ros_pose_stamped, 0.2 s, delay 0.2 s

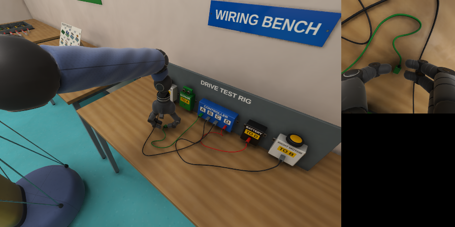R 830 -514 29, -1 1 -100, -68 74 1, 29, tips 0 -27 159, 15 25 160, -15 25 160. Base. Camera 501 -992 648, 45 58 -67, 78 -62 -1
pose: {position: {x: 0.8299, y: -0.5138, z: 0.0294}, orientation: {x: 0.362, y: -0.932, z: -0.005, w: 0.004}}
gripper: {position: 0.0294}
thumb: {thumb_x: 0.0000, thumb_y: -0.0269, thumb_z: 0.1590}
index: {index_x: 0.0152, index_y: 0.0250, index_z: 0.1603}
middle: {middle_x: -0.0152, middle_y: 0.0250, middle_z: 0.1603}
base: {forward: 0.0000, left: 0.0000, turn_left: 0.000}

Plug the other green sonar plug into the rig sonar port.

pose: {position: {x: 0.8320, y: -0.5129, z: 0.0299}, orientation: {x: 0.362, y: -0.932, z: -0.002, w: 0.032}}
gripper: {position: 0.0290}
thumb: {thumb_x: 0.0000, thumb_y: -0.0262, thumb_z: 0.1599}
index: {index_x: 0.0152, index_y: 0.0252, index_z: 0.1603}
middle: {middle_x: -0.0152, middle_y: 0.0250, middle_z: 0.1602}
base: {forward: -0.0001, left: 0.0000, turn_left: 0.000}
